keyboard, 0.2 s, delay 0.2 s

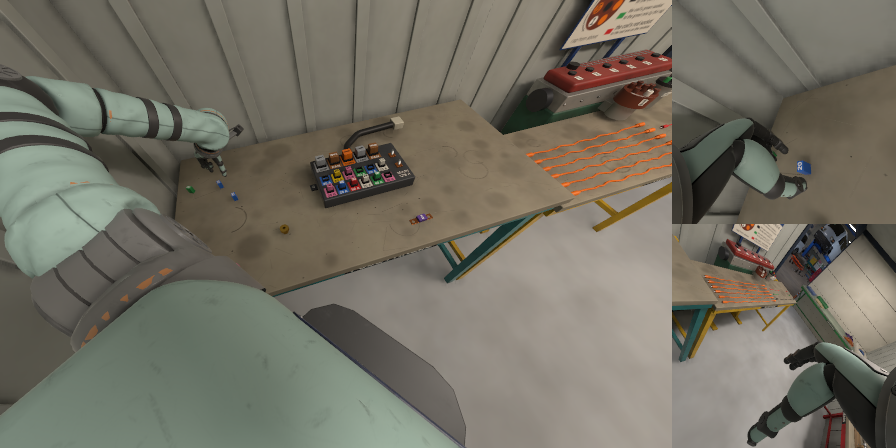R 580 197 -67, 0 100 0, 87 0 50, 81, tips 13 -10 103, 18 89 104, 3 90 105. L -387 486 519, 0 100 0, 93 0 -37, 24, tips 12 -14 105, 13 -64 106, 5 -36 62. Base. Camera 556, -3 84 54, 100 3 0

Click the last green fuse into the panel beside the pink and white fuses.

L> a35 f6 s7 q4 x1
